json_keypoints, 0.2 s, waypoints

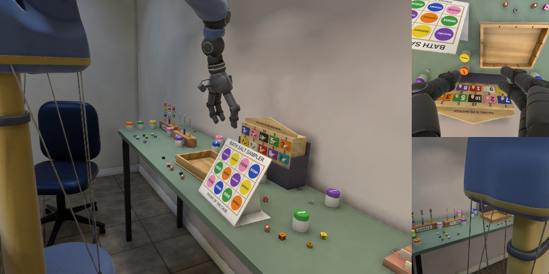R 431 -671 241, 26 -6 -96, 25 97 0, 74, tips 0 -49 177, 15 48 178, -15 47 178. Base. Camera -339 -1343 442, 68 68 -26, 72 -70 4
{"arm": {"points": [399.7, -663.0, 356.4, 419.1, -716.2, 240.6, 442.7, -625.2, 240.9], "thumb": [0.0, -49.0, 176.7], "index": [15.2, 47.7, 178.2], "middle": [-15.2, 47.2, 178.3]}, "base": [0.0, 0.0, 0.000]}

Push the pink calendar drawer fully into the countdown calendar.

{"arm": {"points": [394.4, -662.2, 360.1, 412.9, -714.7, 243.9, 436.4, -623.9, 244.5], "thumb": [0.0, -49.4, 176.7], "index": [15.2, 47.9, 178.4], "middle": [-15.2, 47.3, 178.2]}}
